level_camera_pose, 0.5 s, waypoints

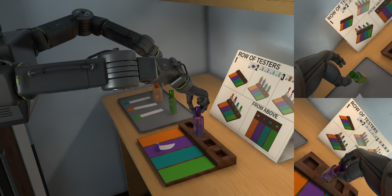R 131 474 961, 2 100 -1, 94 -1 34, 16, tips 14 24 104, 20 54 105, 5 52 105, -8 36 47, -18 35 42. L 53 446 1210, 0 100 1, -97 0 -25, 39, tips 13 -13 105, 20 -65 105, 5 -65 105, -8 -34 55, -18 -33 50. Base. Camera 604, -5 39 92, 99 12 0
R533619490502600499594499534016t500500500i500500500m500500500r500500500l500500500 L513611552500600501403500475039t500500500i500500500m500500500r500500500l500500500 B500500500

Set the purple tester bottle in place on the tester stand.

R533620490502600499594499534001t501511497i499495498m500495498 L513612552500600501403500475040t500500499l499500500
